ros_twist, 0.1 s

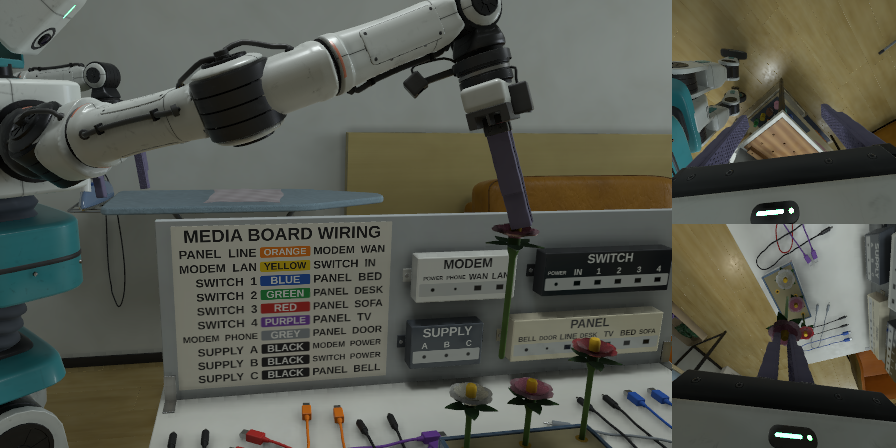R 386 -749 394, 8 -31 -95, 95 30 -2, 13. L 381 205 314, 5 -14 -99, 95 30 0, 128. Base. Camera -272 -1004 538, 74 63 -23, 65 -76 2

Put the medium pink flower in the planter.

right_twist: {linear: {x: -0.060, y: -0.111, z: -0.196}, angular: {x: -0.01, y: -0.03, z: 0.20}}
right_gripper: {position: 0.000}
left_twist: {linear: {x: 0.000, y: 0.000, z: 0.000}, angular: {x: 0.00, y: 0.00, z: 0.00}}
left_gripper: {position: 0.128}
cmd_vel: {linear: {x: 0.000, y: 0.000}, angular: {z: 0.00}}
